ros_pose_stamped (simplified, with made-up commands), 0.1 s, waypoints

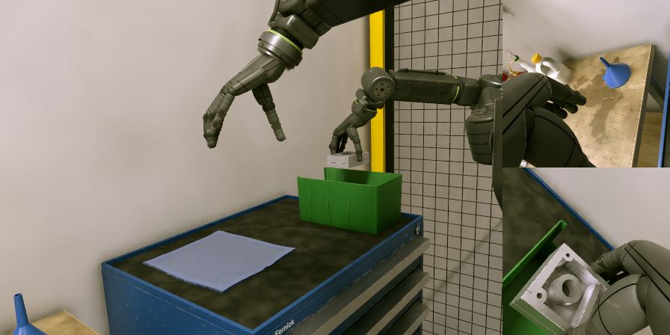R 269 -530 176, -7 8 -99, 70 -71 -10, 59, tips 13 7 106, 18 79 107, 4 79 106, -10 79 103, -23 80 90. L 547 -57 301, 0 0 -100, -100 0 0, 81, tips 13 10 103, 18 -89 104, 3 -90 105, -11 -90 102, -24 -88 86. Camera 565 555 371, -4 -98 -19, -100 5 -6
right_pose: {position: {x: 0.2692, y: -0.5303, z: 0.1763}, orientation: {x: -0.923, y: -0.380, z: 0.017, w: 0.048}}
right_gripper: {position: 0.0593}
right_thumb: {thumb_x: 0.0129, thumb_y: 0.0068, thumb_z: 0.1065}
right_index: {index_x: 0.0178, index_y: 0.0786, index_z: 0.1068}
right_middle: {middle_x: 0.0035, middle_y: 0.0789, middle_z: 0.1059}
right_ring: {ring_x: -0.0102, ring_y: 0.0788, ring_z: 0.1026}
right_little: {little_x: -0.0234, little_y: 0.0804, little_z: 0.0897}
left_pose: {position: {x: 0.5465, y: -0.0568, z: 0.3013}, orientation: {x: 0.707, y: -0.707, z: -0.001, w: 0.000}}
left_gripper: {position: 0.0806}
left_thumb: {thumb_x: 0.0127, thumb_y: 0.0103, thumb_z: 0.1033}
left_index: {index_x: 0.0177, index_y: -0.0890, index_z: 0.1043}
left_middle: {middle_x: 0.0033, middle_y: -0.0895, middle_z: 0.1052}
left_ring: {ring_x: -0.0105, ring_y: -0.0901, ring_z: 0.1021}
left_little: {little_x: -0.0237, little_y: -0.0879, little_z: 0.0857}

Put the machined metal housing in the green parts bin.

right_pose: {position: {x: 0.2688, y: -0.5300, z: 0.1484}, orientation: {x: -0.923, y: -0.380, z: 0.018, w: 0.047}}
right_gripper: {position: 0.0433}
right_thumb: {thumb_x: 0.0141, thumb_y: 0.0380, thumb_z: 0.1024}
right_index: {index_x: 0.0173, index_y: 0.0595, index_z: 0.1078}
right_middle: {middle_x: 0.0034, middle_y: 0.0708, middle_z: 0.1057}
right_ring: {ring_x: -0.0101, ring_y: 0.0747, ring_z: 0.1028}
left_pose: {position: {x: 0.5465, y: -0.0562, z: 0.3016}, orientation: {x: 0.707, y: -0.707, z: 0.000, w: 0.000}}
